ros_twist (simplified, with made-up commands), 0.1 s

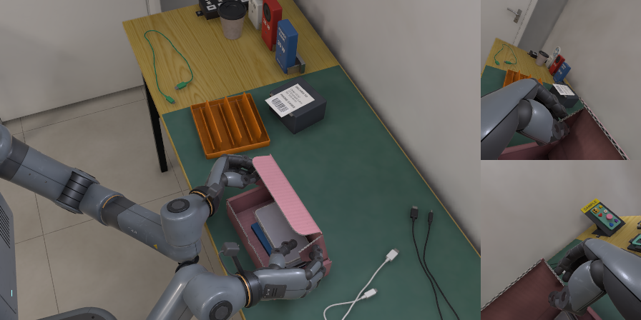R 661 -121 919, 60 71 -37, 76 -65 0, 27, tips 17 26 123, 26 69 124, 6 68 125, -15 69 121. L 636 83 915, 94 -1 -34, -1 -100 0, 0, tips 17 -39 123, 24 -55 125, 6 -54 124, -13 -51 121. Base. Camera 402 -571 1861, 17 58 -79, 96 -28 0

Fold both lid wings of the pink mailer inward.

right_twist: {linear: {x: -0.021, y: 0.004, z: -0.014}, angular: {x: 0.00, y: 0.00, z: 0.00}}
right_gripper: {position: 0.025}
right_thumb: {thumb_x: 0.000, thumb_y: 0.000, thumb_z: 0.000}
right_index: {index_x: 0.000, index_y: 0.000, index_z: 0.000}
right_middle: {middle_x: 0.000, middle_y: 0.000, middle_z: 0.000}
right_ring: {ring_x: 0.000, ring_y: 0.000, ring_z: 0.000}
left_twist: {linear: {x: -0.018, y: -0.005, z: -0.012}, angular: {x: 0.00, y: 0.00, z: 0.00}}
left_gripper: {position: 0.000}
left_thumb: {thumb_x: 0.000, thumb_y: 0.015, thumb_z: 0.008}
left_index: {index_x: 0.001, index_y: -0.009, index_z: 0.011}
left_middle: {middle_x: 0.000, middle_y: 0.000, middle_z: 0.000}
left_ring: {ring_x: 0.000, ring_y: 0.000, ring_z: 0.000}
cmd_vel: {linear: {x: 0.000, y: 0.000}, angular: {z: 0.00}}
